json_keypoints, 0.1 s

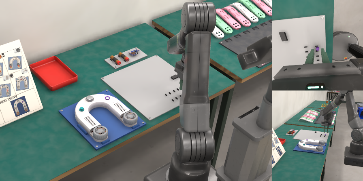R 399 -288 40, 0 0 -100, -100 -1 0, 23. Base. Camera -643 893 1259, 59 -51 -62, -62 -78 6
{"arm": {"points": [398.7, -288.8, 160.1, 420.6, -288.3, 40.2, 377.6, -288.6, 40.1]}, "base": [0.0, 0.0, 0.000]}

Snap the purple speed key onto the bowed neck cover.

{"arm": {"points": [398.9, -288.8, 159.8, 418.8, -288.3, 39.9, 379.8, -288.6, 39.7]}, "base": [0.0, 0.1, 0.000]}
